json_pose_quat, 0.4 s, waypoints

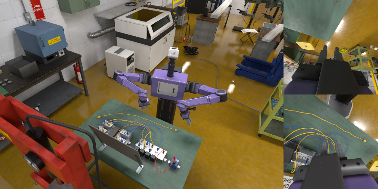R 379 -161 1063, -16 7 -98, -44 89 13, 30. L 361 258 1004, 4 49 -87, -100 5 -2, 26. Base. Camera 1549 125 2244, -74 -20 -64, -28 96 2
{"right": {"position": [0.379, -0.161, 1.063], "rotation": [0.071, 0.231, -0.969, -0.051], "gripper": 0.030}, "left": {"position": [0.361, 0.258, 1.004], "rotation": [0.190, -0.670, 0.698, 0.167], "gripper": 0.026}, "base": [0.000, 0.000, 0.000]}

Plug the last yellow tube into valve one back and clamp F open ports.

{"right": {"position": [0.389, -0.319, 1.061], "rotation": [0.077, 0.011, -0.997, 0.026], "gripper": 0.027}, "left": {"position": [0.379, 0.208, 0.981], "rotation": [0.240, -0.643, 0.699, 0.203]}}
